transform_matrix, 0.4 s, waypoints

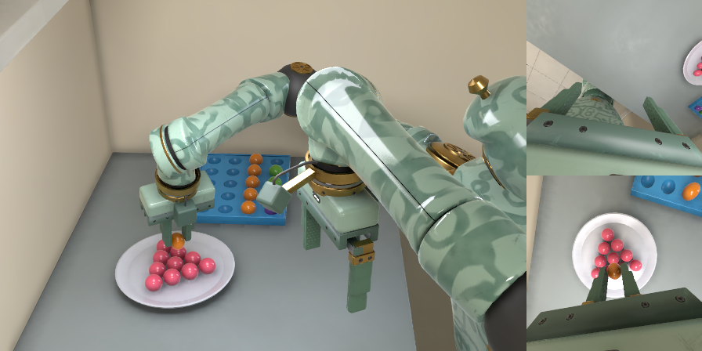R 511 -438 97, 2 -27 -96, -100 -8 0, 24. L 407 -66 282, 0 0 -100, 0 -100 0, 110. Base. Camera 704 503 813, -29 -79 -53, -93 36 -1
right matrix: 0.081 -0.997 0.019 0.511 -0.959 -0.084 -0.269 -0.438 0.270 0.003 -0.963 0.097; gripper: 0.024
left matrix: 1.000 0.001 -0.001 0.407 0.001 -1.000 0.001 -0.066 -0.001 -0.001 -1.000 0.282; gripper: 0.110
base: 0.000 0.000 0.000

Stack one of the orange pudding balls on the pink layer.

right matrix: 0.085 -0.996 0.028 0.513 -0.960 -0.090 -0.266 -0.437 0.267 -0.004 -0.964 0.097; gripper: 0.023
left matrix: 1.000 0.001 -0.001 0.407 0.001 -1.000 0.000 -0.066 -0.001 0.000 -1.000 0.282
base: 0.000 0.000 0.001
